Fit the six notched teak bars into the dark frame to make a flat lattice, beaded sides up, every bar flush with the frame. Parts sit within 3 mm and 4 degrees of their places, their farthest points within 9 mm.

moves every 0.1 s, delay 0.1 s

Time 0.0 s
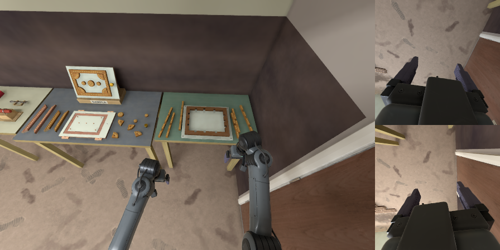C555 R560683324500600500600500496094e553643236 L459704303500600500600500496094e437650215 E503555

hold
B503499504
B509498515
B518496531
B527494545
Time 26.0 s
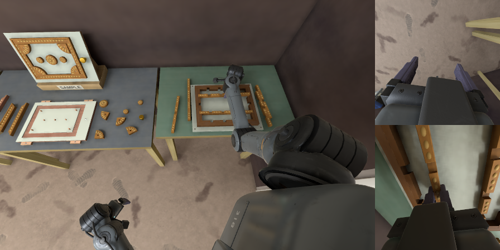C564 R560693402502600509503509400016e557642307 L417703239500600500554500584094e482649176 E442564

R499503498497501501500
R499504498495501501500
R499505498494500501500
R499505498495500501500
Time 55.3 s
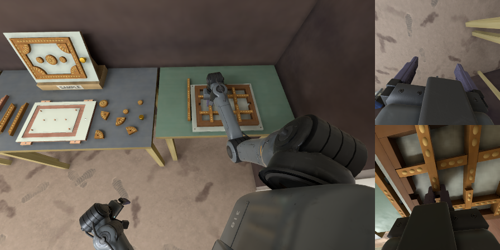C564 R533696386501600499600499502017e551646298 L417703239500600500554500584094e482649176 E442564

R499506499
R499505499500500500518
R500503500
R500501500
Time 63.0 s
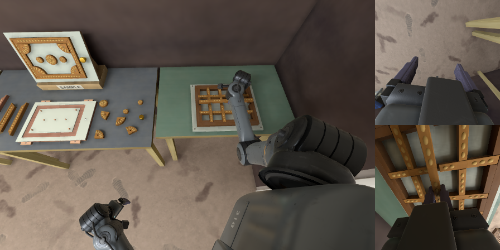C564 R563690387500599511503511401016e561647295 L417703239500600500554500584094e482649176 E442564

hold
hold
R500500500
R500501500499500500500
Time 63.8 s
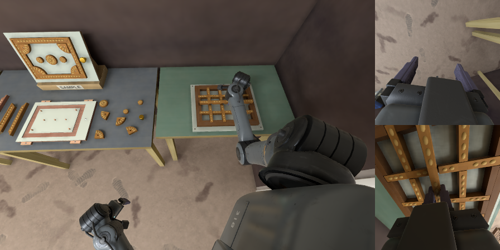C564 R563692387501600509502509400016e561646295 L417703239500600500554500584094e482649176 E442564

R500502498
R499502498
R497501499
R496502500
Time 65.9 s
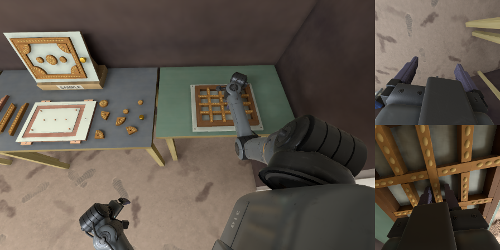C564 R563698386500600498502498400035e560645300 L417703239500600500554500584094e482649176 E442564

R500494500
R500487500
R500477499501500500500
R500468495502500500500
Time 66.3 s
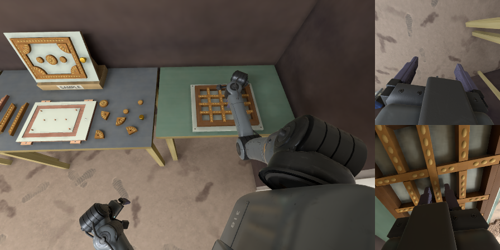C564 R563692386500600499503499400035e563645300 L417703239500600500554500584094e482649176 E442564

R499465487505500500500
R498466480509500501500
R498468475510500501500
R498471476510500501500
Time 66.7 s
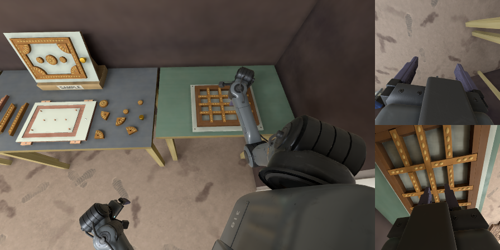C564 R562678380500600509503509400035e569646293 L417703239500600500554500584094e482649176 E442564

R499479483508500500500
R499488490504500500500
R500494495502500500500
hold
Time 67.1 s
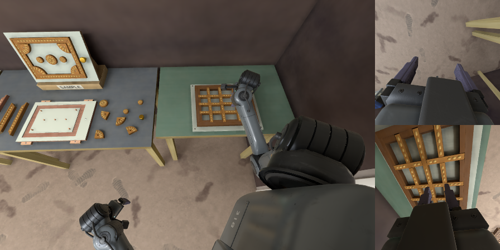C564 R562670373499598519503519402035e574647283 L417703239500600500554500584094e482649176 E442564

R500500500
hold
hold
hold
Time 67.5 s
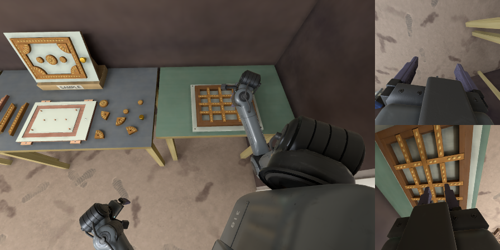C564 R562670373499598519503519402035e575647282 L417703239500600500554500584094e482649176 E442564

hold
hold
hold
hold
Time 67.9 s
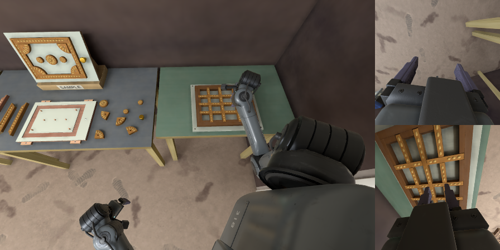C564 R562670373499598519503519402035e575647282 L417703239500600500554500584094e482649176 E442564

hold
hold
hold
hold
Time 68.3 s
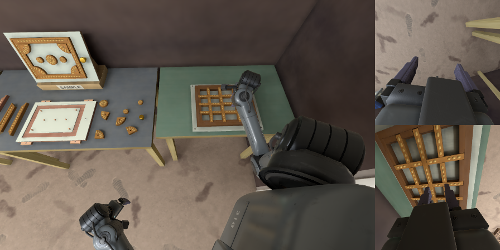C564 R562670373499598519503519402035e575647282 L417703239500600500554500584094e482649176 E442564

done
